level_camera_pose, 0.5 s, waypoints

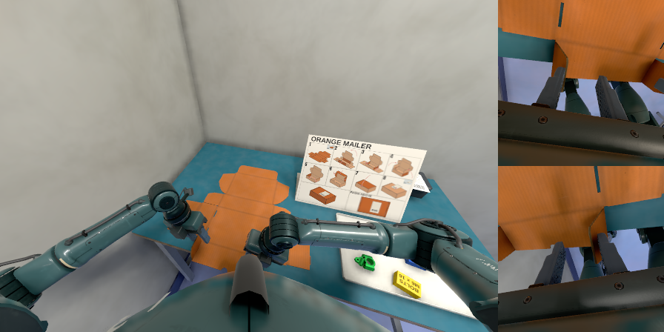R 22 553 196, -26 96 7, 93 27 -26, 45. L -161 537 249, 26 96 -6, 93 -27 -25, 44. Base. Head 0 42. Camera 630, 0 67 75, 100 0 0
R505638299474596507593527474045 L460634312526596494593473475044 B500500500 E500500

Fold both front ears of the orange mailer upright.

R496648302458590511587544476045 L469648310542590489587457476045 E501500
